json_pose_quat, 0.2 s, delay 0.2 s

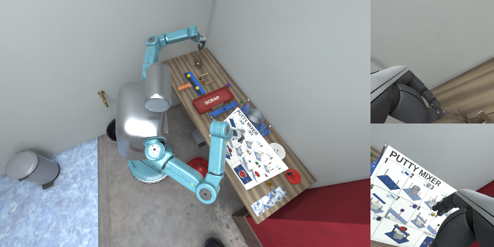R 477 -221 275, 0 0 -100, 100 0 0, 96, tips 15 -12 123, 21 106 124, 4 106 125. L 509 604 175, 5 5 -100, -77 -64 -7, 0, tips 15 -39 124, 17 -54 125, 6 -44 65. Base. Camera 131 -514 1107, 14 44 -88, 98 -16 8
{"right": {"position": [0.477, -0.221, 0.275], "rotation": [0.002, -0.707, -0.708, -0.001], "gripper": 0.096, "thumb": [0.015, -0.012, 0.123], "index": [0.021, 0.106, 0.124], "middle": [0.004, 0.106, 0.125]}, "left": {"position": [0.509, 0.604, 0.175], "rotation": [0.032, -0.904, 0.426, -0.013], "gripper": 0.000, "thumb": [0.015, -0.039, 0.124], "index": [0.017, -0.054, 0.125], "middle": [0.006, -0.044, 0.065]}, "base": [0.000, 0.000, 0.000]}

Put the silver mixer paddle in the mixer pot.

{"left": {"position": [0.518, 0.585, 0.241], "rotation": [0.032, -0.922, 0.386, -0.012], "thumb": [0.018, -0.063, 0.113], "index": [0.021, -0.029, 0.113], "middle": [0.006, -0.045, 0.063]}}
